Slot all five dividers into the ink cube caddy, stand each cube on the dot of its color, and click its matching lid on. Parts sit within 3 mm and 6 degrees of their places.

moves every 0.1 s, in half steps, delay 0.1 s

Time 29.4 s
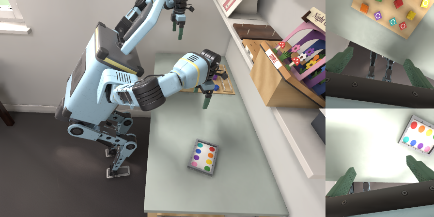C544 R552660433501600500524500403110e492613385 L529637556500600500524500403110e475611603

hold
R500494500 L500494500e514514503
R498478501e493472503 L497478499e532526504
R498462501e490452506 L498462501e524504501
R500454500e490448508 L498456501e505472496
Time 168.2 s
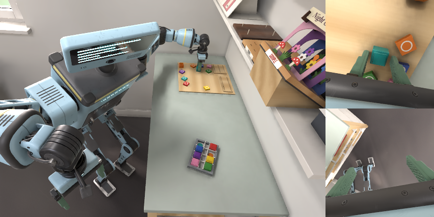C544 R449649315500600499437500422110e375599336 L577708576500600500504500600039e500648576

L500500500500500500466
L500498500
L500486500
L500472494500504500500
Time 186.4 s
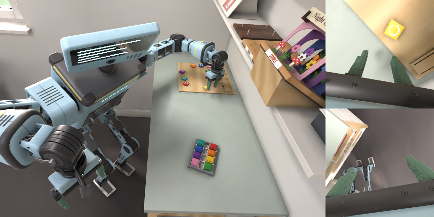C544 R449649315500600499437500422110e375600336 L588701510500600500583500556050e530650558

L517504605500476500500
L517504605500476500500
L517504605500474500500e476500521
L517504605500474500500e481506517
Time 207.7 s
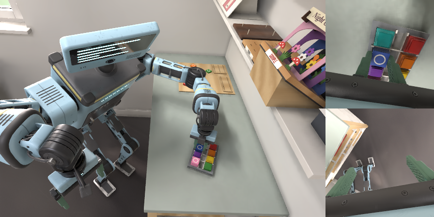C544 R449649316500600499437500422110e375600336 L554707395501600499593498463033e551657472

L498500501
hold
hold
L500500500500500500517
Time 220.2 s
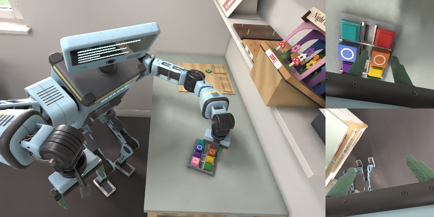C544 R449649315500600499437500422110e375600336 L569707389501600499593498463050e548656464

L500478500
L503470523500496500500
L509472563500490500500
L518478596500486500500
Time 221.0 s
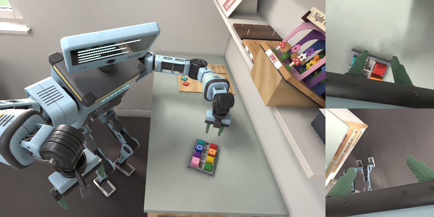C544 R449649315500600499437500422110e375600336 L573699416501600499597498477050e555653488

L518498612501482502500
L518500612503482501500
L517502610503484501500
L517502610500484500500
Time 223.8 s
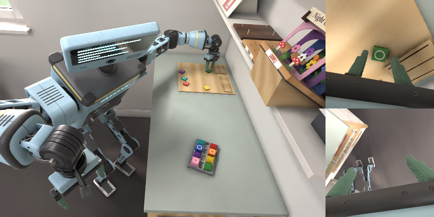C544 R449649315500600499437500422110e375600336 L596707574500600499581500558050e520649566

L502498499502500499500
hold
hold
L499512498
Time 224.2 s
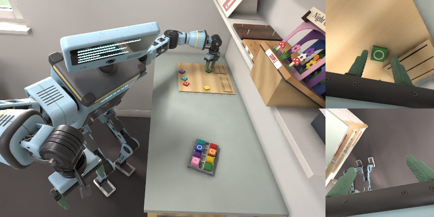C544 R449649315500600499437500422110e375600336 L596707574501600500581499558050e520649566

L499522498
L501524497
L502520499500498500500
L500510500
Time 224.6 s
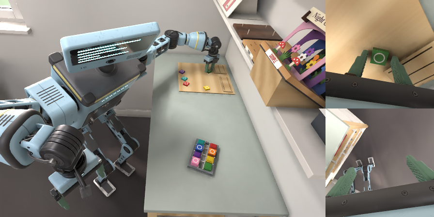C544 R449649315500600499437500422110e375600336 L596711573500600500581499558050e520649566

hold
L500500500
L500500500500500500460
L500500500500500500460
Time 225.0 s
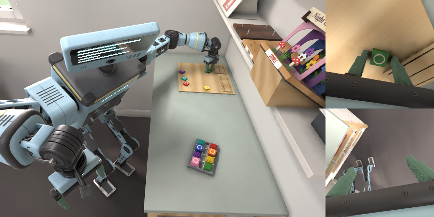C544 R449649315500600499437500422110e375599336 L596712573501600500581499559050e520649566

L500500500500500500460
L500500500500500500490
L500500500500500500490
L500496500500500500490
L500492494500502500500
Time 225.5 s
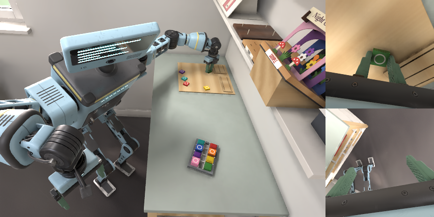C544 R449649315500600499437500422110e375600336 L596712573500600500581500559033e520649566

L495484467500506500500
L489476435500510500500
L483478412500512500500
L481482400500514500500e492500506
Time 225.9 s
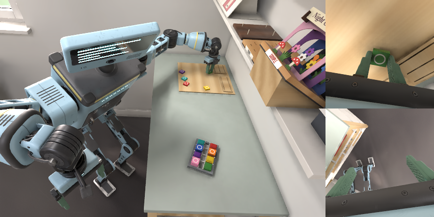C544 R449649316500600499437499422110e375599336 L595708563501600500584499555033e518648567

L480486394501516502500e502506499
L482488393498516501500
L483490390498514501500
L481492391501514502500
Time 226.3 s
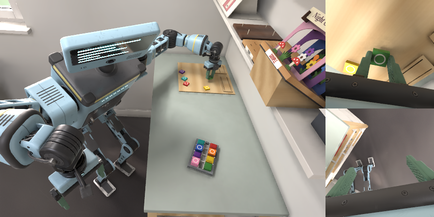C544 R449649315500600499437499422110e375599336 L591705540501600500590499545033e518648567

L481492391500516500500
L480492394498516501500
L480492394498516501500
L481494391500516500500
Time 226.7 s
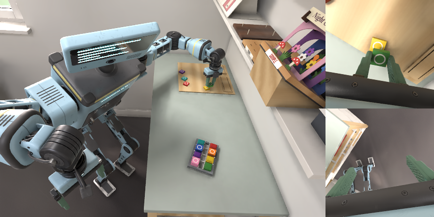C544 R449649315500600499437499422110e375599336 L587703516501600500594499534033e524649563

L481494391500514500500
L482494393500514500500
L481494391500516500500
L481496391500516500500e547504442
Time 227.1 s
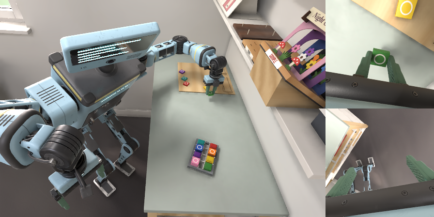C544 R449649315500600499437499422110e375599336 L583702492501600500597499523033e534651554

L481496391498516501500
L481494391498516501500
L479496392500516500500
L479496392500516500500
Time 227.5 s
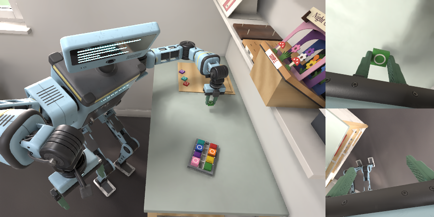C544 R449649315500600499437499422110e375599336 L579701468500600500599500511033e544653539

L482496393500514500500
L482496393499514498500e529496412
L479496392499516498500
L479496392500516500500
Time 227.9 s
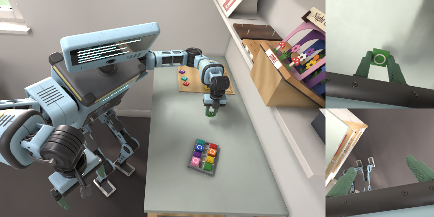C544 R449649315500600499437499422110e375600336 L575700444501600500600499499033e552653520

L479498392500516500500
L481498391498516501500
L481498391497516499500
L480500394499514498500
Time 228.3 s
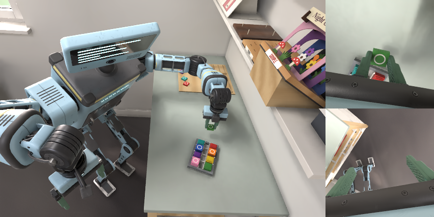C544 R449649315500600499437499422110e375600336 L571700420500600500599500487033e555653497

L479500392500516500500
L479500392500516500500
L480502394499514498500
L480504394497514499500
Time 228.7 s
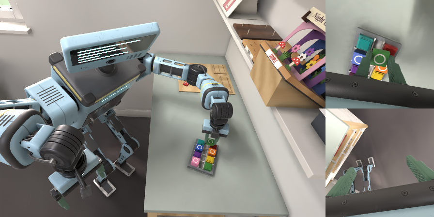C544 R449649315500600499437499422110e375600336 L566700396500600500597500475033e552653474

L482506399497516499500
L484508409499514498500
L487510432499510498500
L493510455499506498500
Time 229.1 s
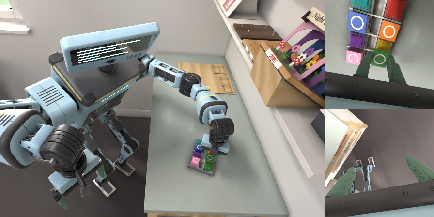C544 R449649315500600499437499422110e375600336 L563701375501600500594499465033e540651450

L498506479
hold
hold
hold
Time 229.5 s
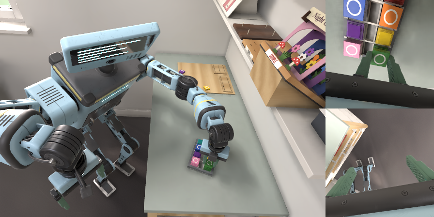C544 R449649315500600499437499422110e375600336 L562702371502600499593498464033e535651443

L500510500
L500520500
L501524502
L501522502
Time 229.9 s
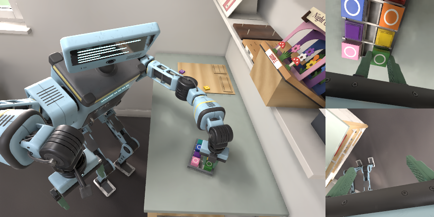C544 R449649315500600499437500422110e375600336 L562705371501600499593498464033e535652443

L500522500
L500526500
L500526500
L500524500
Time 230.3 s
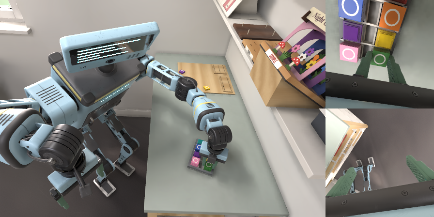C544 R449649316500600499437500422110e375600336 L562706371502600499593498464034e535653444

L500514500
L500504500
L500502500
hold
hold
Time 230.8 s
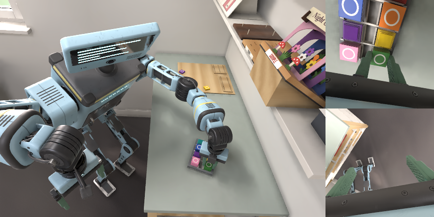C544 R449649315500600499437500422110e375600336 L562706371501600499593498464033e535653444

L500502500500500500517
hold
hold
hold
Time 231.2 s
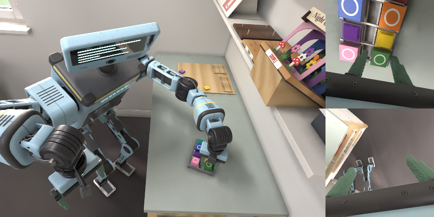C544 R449649315500600499437500422110e375600336 L562706371502600499593498464050e535654444

L500492500
L500478500
L500472515
L497476546500502500500
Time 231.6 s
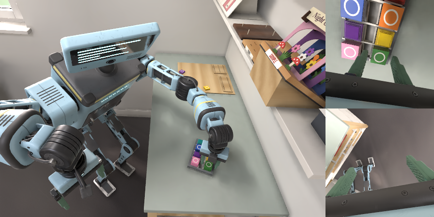C544 R449649315500600499437500422110e375600336 L562703371502600499593498464050e535652444

L497480572500504500500
L495486588500504500500
L494492602501504502500
L493496609501506502500
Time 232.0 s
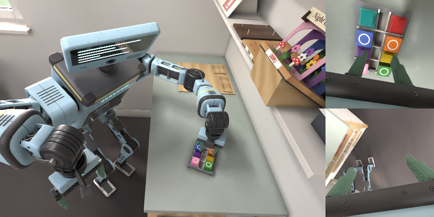C544 R449649316500600499437500422110e375600336 L561700388502600499592498461050e546652461

L492496611503506501500
L492498613503504501500e525496613
L492498611501504502500e517494614
L492498611501506502500e508502609
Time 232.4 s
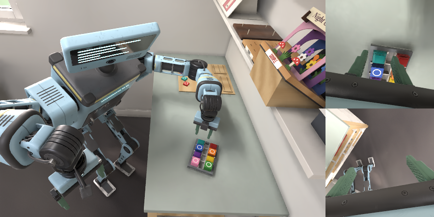C544 R449649315500600499437500422110e375600336 L559699412502600499591498458050e554653485

L494500611501506502500e499504608
L494502613503506501500
L492502613
L490504612501504502500
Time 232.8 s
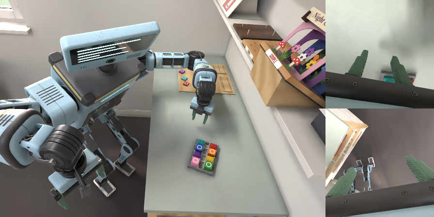C544 R449649315500600499437500422110e375599336 L557699437501600499589499454050e554653510

L492502611500506500500
L494502613500506500500
L494502611501506502500
L494504613503506501500
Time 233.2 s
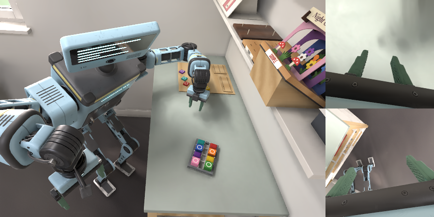C544 R449649315500600499437500422110e375599336 L555699461501600499587498450050e547653534

L496504612
L500504610501504502500
L502504611501506502500
L502504611500506500500e415490576
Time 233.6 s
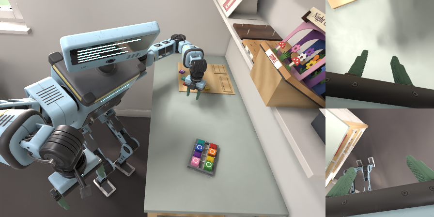C544 R449649315500600499437500422110e375599336 L554700486501600499585499447050e532650556

L500504610500504500500
L495506610500504500500
L488506613502506499500
L482506609
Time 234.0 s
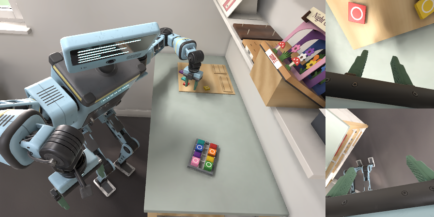C544 R449649315500600499437500422110e375600336 L553701510501600499583499444050e511647572

L478506609501504502500e403492533
L480506610501506502500e406500528
L485508610500506500500e416498517
L488510609502504499500e425496511
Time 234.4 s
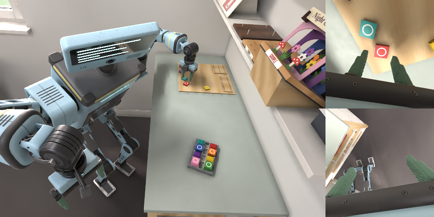C544 R449649315500600499437500422110e375599336 L548702534501600499580499440050e489646579

L490510608503504501500e434498508
L492510603500506500500e448500504
L492512596500506500500e458502502
L494514574e472500501
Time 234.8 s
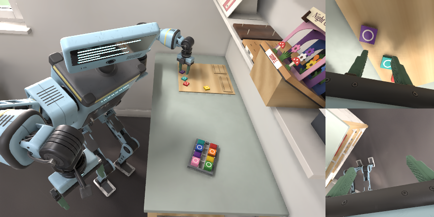C544 R449649315500600499437500422110e375600336 L546705557501600499578499437050e474645581

L497514551e483502501
L498510527
hold
hold
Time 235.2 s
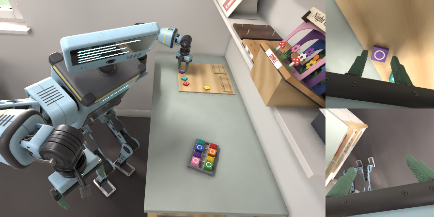C544 R449649315500600499437500422110e375600336 L545707567501600500577499437050e470646581

hold
hold
L500510500500502500500
L500520500
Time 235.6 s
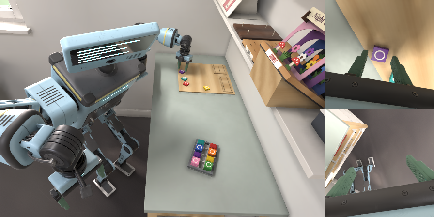C544 R449649315500600499437500422110e375600336 L545708567501600500577499437050e470646581

L500524500500502500500
L502518499
L500510500
hold
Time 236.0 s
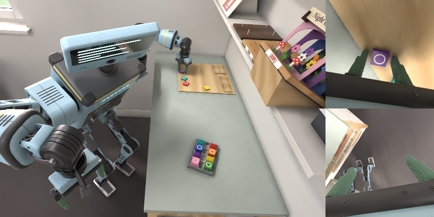C544 R449649315500600499437500422110e375600336 L545712567500600500576499435050e471646581

hold
L500500500500500500460
L500500500500500500460
L500500500500500500460
L500500500500500500466
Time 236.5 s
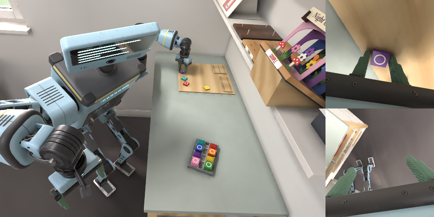C544 R449649315500600499437500422110e375600336 L545712567501600500576499435034e471646581

hold
L500496500
L500490496
L502480467500498500500e504498500
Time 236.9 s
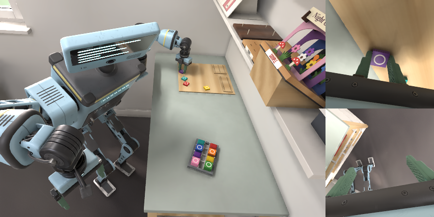C544 R449649315500600499437500422110e375600336 L545712567501600500576499435033e471646581

L502472436e517500499
L502472410501496502500e532498500
L502478395500494500500e544498497
L505482390500494500500e556496494
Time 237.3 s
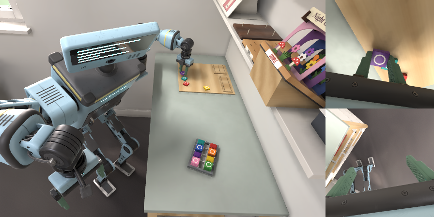C544 R449649315500600499437499422110e375599336 L546706551501600500578500438033e474646581

L506486389498494501500e568502492
L517486389498494501500e583508487
L528488394500494500500
L528490394500494500500
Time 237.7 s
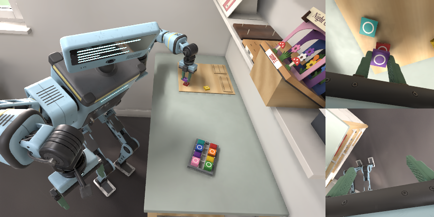C544 R449649316500600499437499422110e375599336 L549703527500600500581500441033e489646579

L526492390497494499500
L518492391497494499500
L511492390500496500500
L501492387500496500500
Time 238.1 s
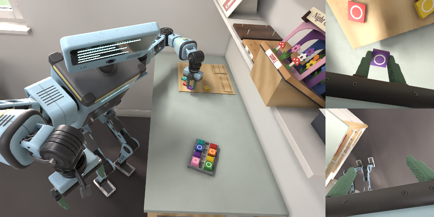C544 R449649316500600499437499422110e375599336 L554701503501600500583499445033e512647571

L495494388500494500500
L488494391500494500500
L481494391497494499500
L480496389497494499500e571506410
